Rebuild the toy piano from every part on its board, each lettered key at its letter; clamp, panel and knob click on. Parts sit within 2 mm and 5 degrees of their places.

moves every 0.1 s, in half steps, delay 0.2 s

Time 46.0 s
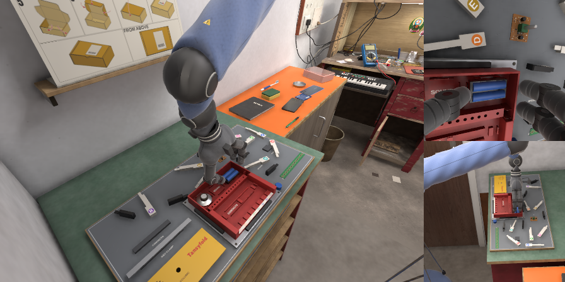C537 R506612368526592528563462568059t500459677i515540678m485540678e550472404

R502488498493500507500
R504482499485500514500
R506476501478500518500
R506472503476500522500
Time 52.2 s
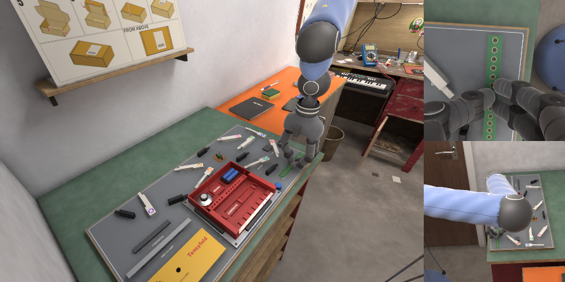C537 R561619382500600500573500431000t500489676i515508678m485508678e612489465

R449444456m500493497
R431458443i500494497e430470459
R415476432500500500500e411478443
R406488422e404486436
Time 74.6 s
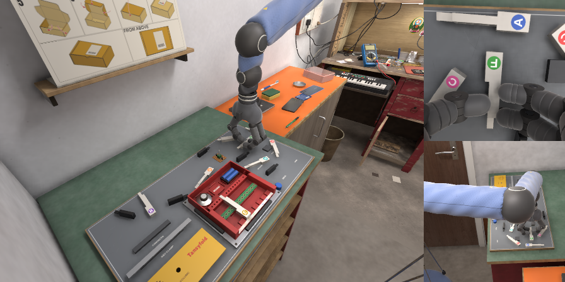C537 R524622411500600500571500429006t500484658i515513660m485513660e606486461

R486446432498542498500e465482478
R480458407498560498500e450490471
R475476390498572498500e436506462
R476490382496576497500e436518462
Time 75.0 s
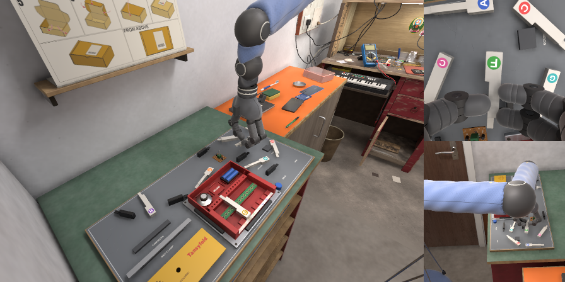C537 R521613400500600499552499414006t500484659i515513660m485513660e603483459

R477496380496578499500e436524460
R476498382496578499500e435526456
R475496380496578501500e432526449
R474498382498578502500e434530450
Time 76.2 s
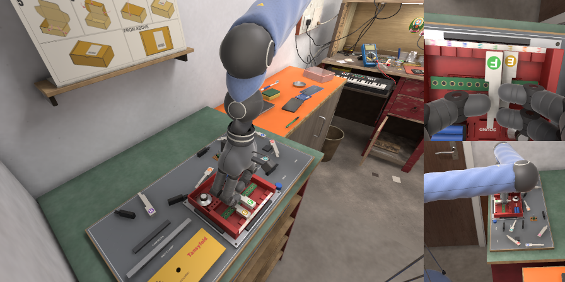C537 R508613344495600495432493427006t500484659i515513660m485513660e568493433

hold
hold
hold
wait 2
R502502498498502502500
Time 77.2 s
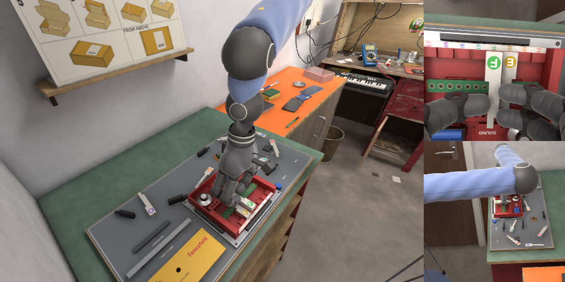C537 R508615344494600494432491428006t500484659i515513660m485513660e569495435

R502508498
R502506498
R500504498
R500502498
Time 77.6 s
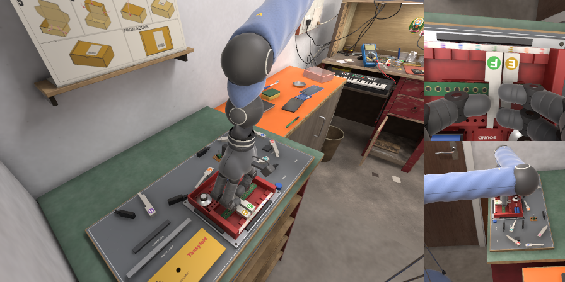C537 R508617344494600494432492428006t500484659i515513660m485513660e569496434

hold
hold
hold
Rt500502499m500499500
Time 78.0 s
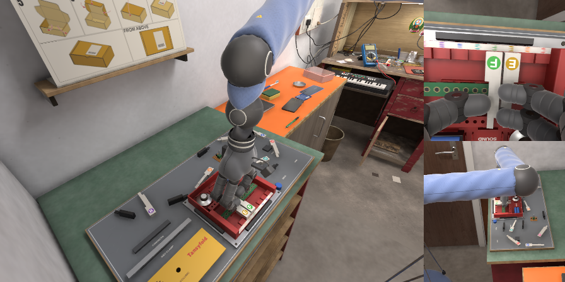C537 R508618344494600494432491428006t500484659i515513660m485513660e569497434

Rt500501500i500499500
Rt500499500i500501500m500501500
Rt500497500i500503500m500503500
Rt500496500i500505500m500505500
Rt500494500i500507501m500507501
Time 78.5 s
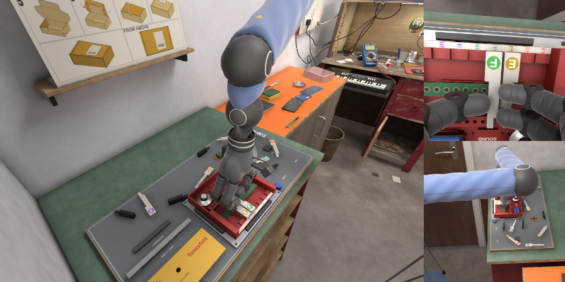C537 R508618344494600494432491428007t500484659i515513660m485513660e569497434

Ri500507501m500507501
Ri500507501m500507501
hold
Ri500504501m500504501
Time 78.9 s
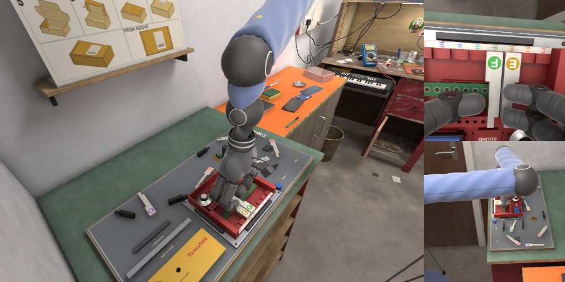C537 R508618344494600494432491428019t500478659i515520660m485520660e569497434

R500496498
R502490500m500501501
R503482507500496500500i500499500m500499500
R504474523500490500500i500498500m500498500
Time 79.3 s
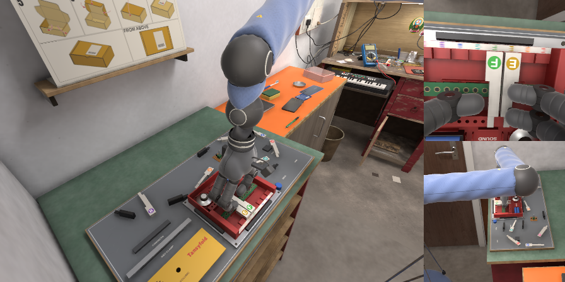C537 R508618344494600494432491428024t500477659i515524660m485524660e569497434

R504472543502484498500i500497500m500497500e524476523
R506482570502476498500e538478535
R509490589502468498500e551482546
R511496608502462498500e560486551
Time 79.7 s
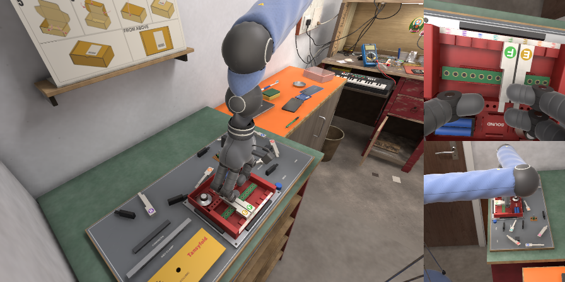C537 R509613351495600494438492422022t500477659i515522661m485522660e572493438

R510496616504458499500
R509498619504458499500
R511498622505458497500e559488543
R511496620504456499500e553484534
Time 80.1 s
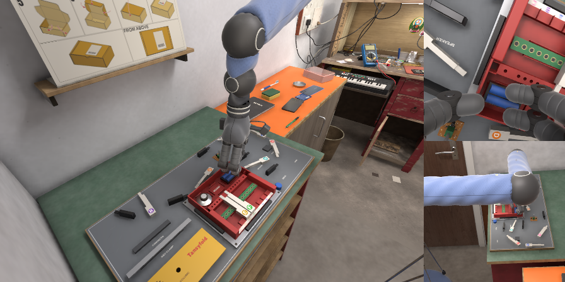C537 R511613375497600495463494407021t500477659i515521661m485521660e584490448

R511496620506456499500e553486534
R511498618506458499500e551490531
R511502610504462501500e546494527
R510512593504466501500
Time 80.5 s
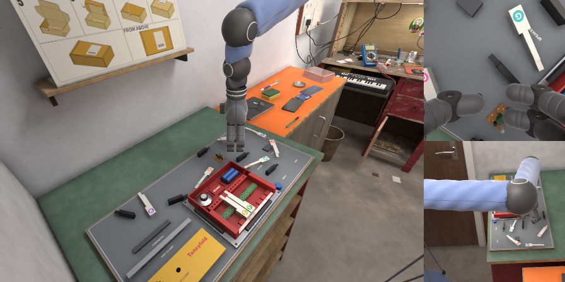C537 R514613401500600497494497400021t500477659i515521661m485521660e597486456

R505516572504474501500
R504516543504484501500
R504508521504492501500
R503504509502496500500
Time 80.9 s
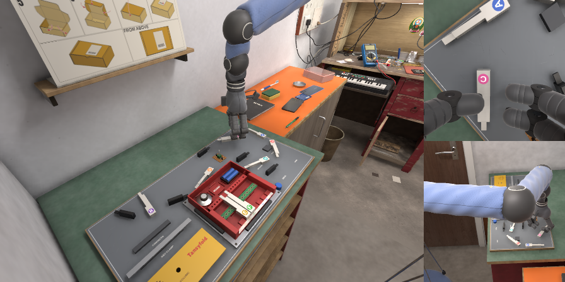C537 R515616420500600499516499401021t500477659i515521661m485521660e605486461

R501500504502498500500
hold
hold
R502498498
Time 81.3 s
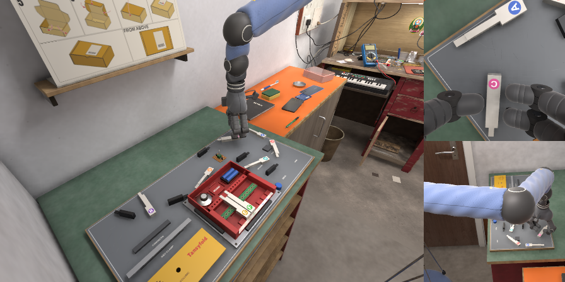C537 R516617422500600500519500402021t500477659i515521661m485521660e606487461

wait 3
R501500496
R501504496
R502510498
R502514498
R502516498
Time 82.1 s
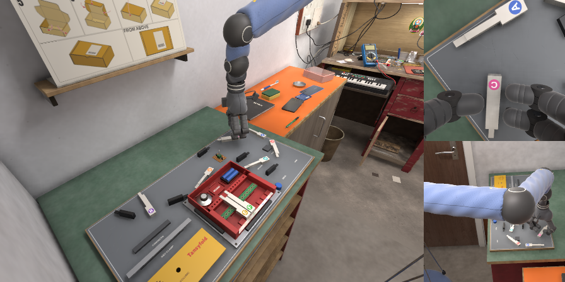C537 R516618422500600500519500402021t500477659i515521661m485521660e606487461

R501514496
R501508496
R501504496
hold
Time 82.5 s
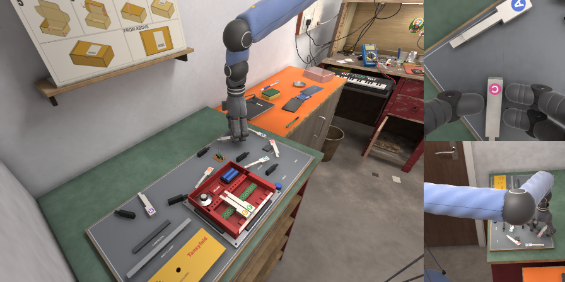C537 R516622422500600500519500402021t500477659i515521661m485521660e605489461

hold
hold
R502496498t500504500i500494500m500494500
hold
Rt500504500i500494500m500494500
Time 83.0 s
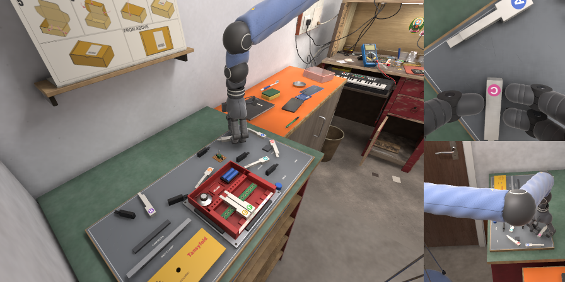C537 R516623422500600500519500402021t500477659i515521661m485521660e605490461

Rt500504500i500494500m500494500
Rt500500499i500494500m500498500
Ri500499499m500498499
Rt500502497i500498498m500498498
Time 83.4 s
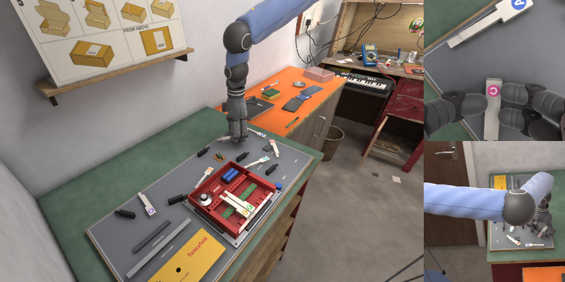C537 R516623422500600500519500402011t500481659i515515661m485515661e605490461

Rt500503498i500499498
R501490496t500505499i500498499m500497499
R501480492500502500500
R504462480502506498500t500504498i500497499e495480495
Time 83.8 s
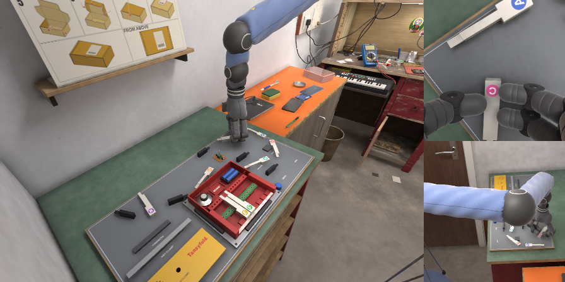C537 R516623422500600500519500402011t500480658i515514660m485514660e605490461

R507444461502514498500e493470493
R511438437502524498500
R517452416503532496500
R520472398505540495500
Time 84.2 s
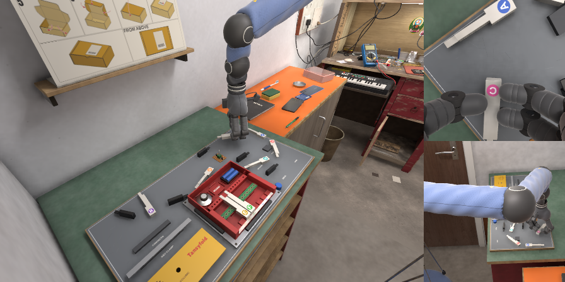C537 R516616418500600501514501401011t500481659i515514661m485514661e605486461

R521488384505544493500e439502465
R522496378503546492500e428482451
R522498376501548492500e427472444
R524496376501548492500e432488447
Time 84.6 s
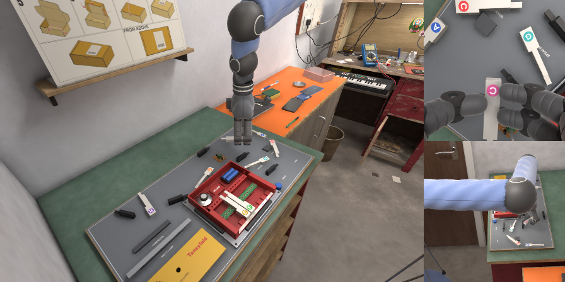C537 R520609398503600503487504401011t500481659i515514661m485514661e597483456

R524496378501548492500e436504450
R522498388501546492500e437490444
R518498402501540494500e446488450
R514498421499530496500e462498463
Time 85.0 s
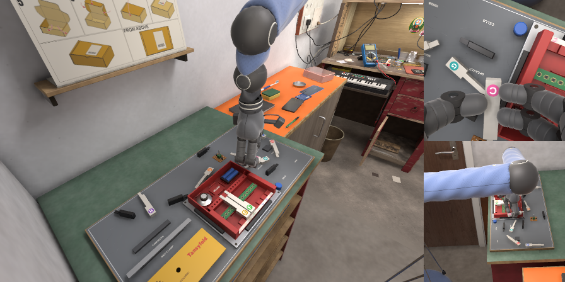C537 R525609372509600503454507412011t500481659i515514661m485514661e581480444

R510502445498522498500
R506504467498514498500
R505504485
hold
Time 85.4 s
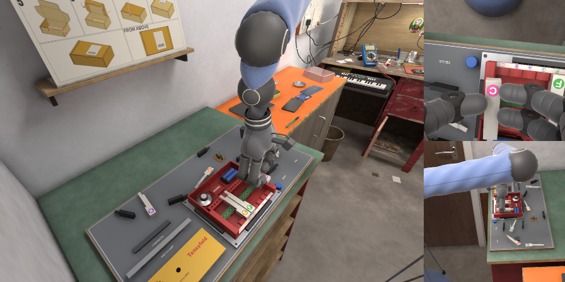C537 R527610356513599501434509425011t500481659i515514661m485514661e572478435

hold
R501498496
hold
hold
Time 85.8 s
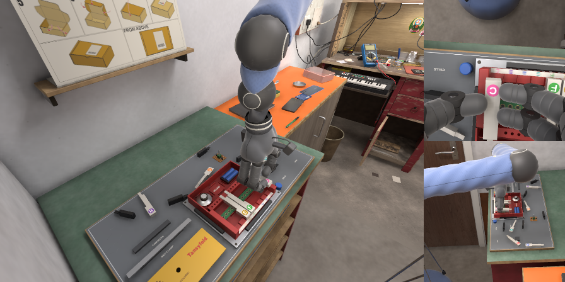C537 R528611354513599500433509427011t500481659i515514661m485514661e571479434

hold
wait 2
R502500498
R501502496
R501504496
